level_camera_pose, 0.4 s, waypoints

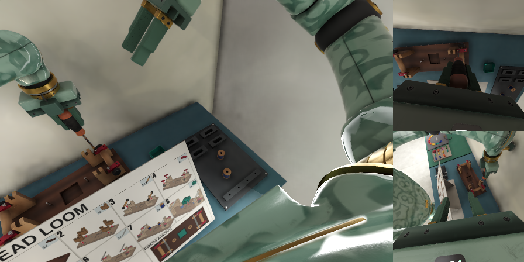R -106 141 296, -61 70 -36, -51 0 86, 44. L -361 376 340, -2 100 3, 90 1 44, 29. Base. Head -31 50. Camera 609, 0 77 64, 100 0 0
R474535324439570464449500586044 L410594335498600503590501544029 B500500500 E500500

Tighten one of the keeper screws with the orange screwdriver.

L410595335498600503591503459019 E495495
